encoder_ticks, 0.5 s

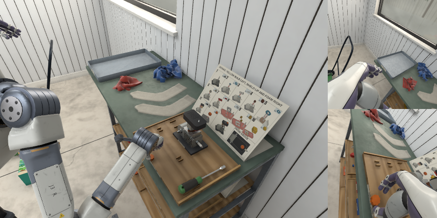R joints -35 19 45 128 54 -74 -24, 289 -446 58, 0 0 -100, 100 7 0, 37, tips 15 21 125, 24 73 125, 6 73 125, -10 40 66, -21 39 60. L joints 47 71 -15 121 80 -73 85, 518 273 437, 25 -72 -64, -91 -41 11, 96, tips 15 12 123, 21 -106 124, 4 -106 125, -13 -107 122, -28 -104 102. Torso joints 788. Camera -219 -630 739, 75 18 -63, 23 -97 0
1653,2264,2563,3501,2658,1202,1771,37,15,21,125,24,73,125,6,73,125,-10,40,66,-21,39,60,2587,2854,1879,3429,2955,1216,3017,96,15,12,123,21,-106,124,4,-106,125,-13,-107,122,-28,-104,102,788

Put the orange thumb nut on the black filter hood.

1654,2250,2546,3474,2650,1234,1744,37,15,21,125,24,73,126,6,73,125,-11,40,66,-21,40,59,2586,2854,1879,3429,2955,1216,3017,96,15,12,123,21,-106,124,4,-106,125,-13,-107,122,-28,-104,102,788
